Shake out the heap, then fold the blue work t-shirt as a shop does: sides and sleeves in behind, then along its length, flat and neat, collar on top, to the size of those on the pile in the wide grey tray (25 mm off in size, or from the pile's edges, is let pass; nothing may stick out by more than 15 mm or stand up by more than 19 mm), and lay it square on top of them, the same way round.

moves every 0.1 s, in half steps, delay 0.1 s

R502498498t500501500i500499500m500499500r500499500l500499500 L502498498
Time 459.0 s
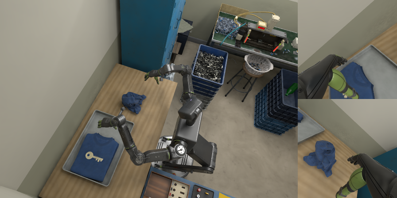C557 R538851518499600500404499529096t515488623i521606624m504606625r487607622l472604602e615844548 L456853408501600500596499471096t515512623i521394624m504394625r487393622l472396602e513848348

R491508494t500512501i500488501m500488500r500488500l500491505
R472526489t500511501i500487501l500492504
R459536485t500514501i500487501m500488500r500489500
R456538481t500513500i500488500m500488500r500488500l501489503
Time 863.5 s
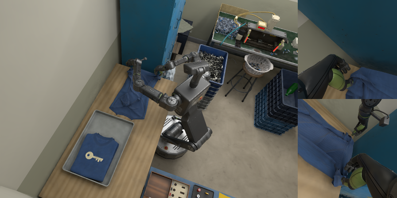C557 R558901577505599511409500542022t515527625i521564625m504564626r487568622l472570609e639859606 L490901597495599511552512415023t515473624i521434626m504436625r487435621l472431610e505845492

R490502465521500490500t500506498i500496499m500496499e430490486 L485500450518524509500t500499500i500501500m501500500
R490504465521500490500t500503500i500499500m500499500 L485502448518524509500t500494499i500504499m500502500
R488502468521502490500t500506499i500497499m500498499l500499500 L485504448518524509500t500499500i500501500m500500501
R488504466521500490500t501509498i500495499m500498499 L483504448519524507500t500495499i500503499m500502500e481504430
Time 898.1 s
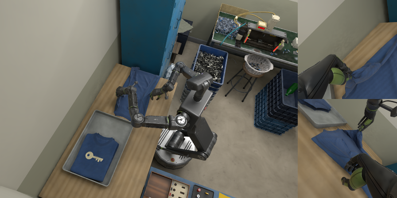C557 R550901504500600500400500506026t515526624i521567625m504567625r487568622l472570609e608860573 L471889504492600504586509449000t515460625i522449626m503451625r487453622l472451609e510835413

hold
L504500499
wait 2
L502498500500502500500
hold
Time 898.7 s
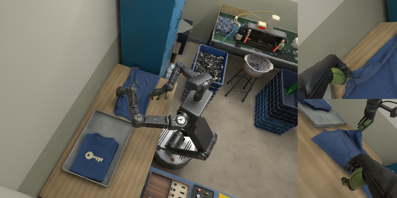C557 R550901504500600500400500506026t515526624i521567625m504567625r487568622l472570609e608860573 L472889504492600505585509449000t515460625i522449626m503451625r487453622l472451609e510835413

hold
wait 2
L505498503 B501500501
L512498508 B502502503
L519498515500502500500 B504503506
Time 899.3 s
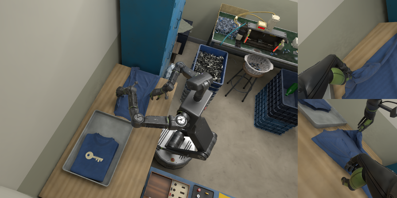C557 R550901504500600500400500506026t515526624i521567625m504567625r487568622l472570609e607860573 L472889504492600504585509449000t515460625i522449626m503451625r487453622l472451609e510835413

L524498518500504500500 B507505509
L529498523500504500500 B509506511
L534498529500506500500e501490526 B510507513
L540498531500506500500e501494526 B511507515
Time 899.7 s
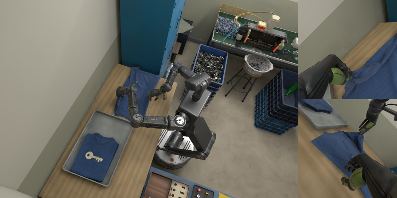C557 R544901501500600500400500503026t515526624i521567625m504567625r487568622l472570609e599860572 L472890504492600504585509448000t515460625i522449626m503451625r487453622l472451609e507834413

L544496533500506500500e501498526 B512508516
L545498535500508500500e501498528 B512509516
L543496535500508500500 B513509517
L540498531500506500500 B512508516
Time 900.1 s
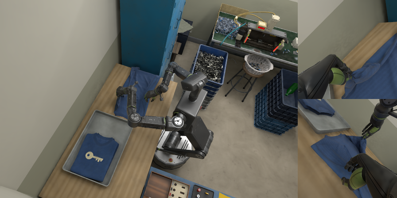C557 R536901497500600500400500498026t515526624i521567625m504567625r487568622l472570609e587861570 L472889504492600504585509448000t515460625i522449626m503451625r487453622l472451609e503833413

L540498531500506500500 B511508515
L538498528500506500500 B510507513
L533496523 B509506512
L526498520500502500500 B507505510
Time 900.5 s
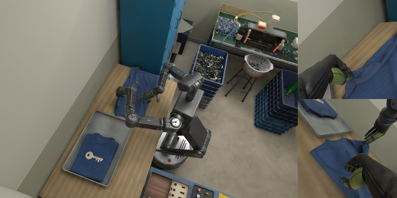C557 R528901492500600500400500494026t515526624i521567625m504567625r487568622l472570609e577860568 L471889504492600504585509449000t515460625i522449626m503451625r487453622l472451609e499834412

L519498515500502500500 B505503507
L511496506500502500500
L507496503
hold
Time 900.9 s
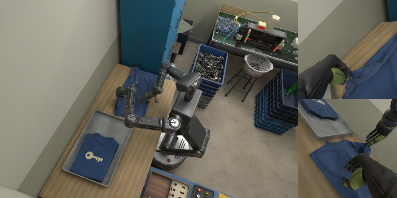C557 R526901491500600500400500492026t515526624i521567625m504567625r487568622l472570609e574860567 L472889504493600504585508449000t515460625i522449626m503451625r487453622l472451609e498834412

hold
hold
hold
R489498498500492500500t500501500m500499500r500499500l500499500 L480496504500512502500
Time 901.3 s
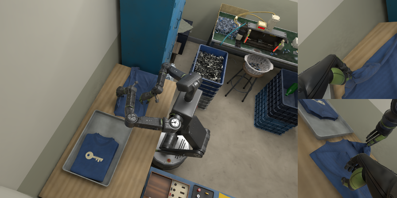C557 R526901491500600500400500492026t515526624i521567625m504567625r487568622l472570609e574860567 L472889504492600504585509449000t515460625i522449626m503451625r487453622l472451609e498834412

R477498498500484500500t500506499i500497499m500498499 L461494507502522502500
R471496497500480500500t500502500i500499500m500499500 L450494505504526501500
R473496497500480500500t500506499i500497499m500498499 L452496505502526502500
R473498497500480502500t501509498i500495499m500497499 L452496505503526504500
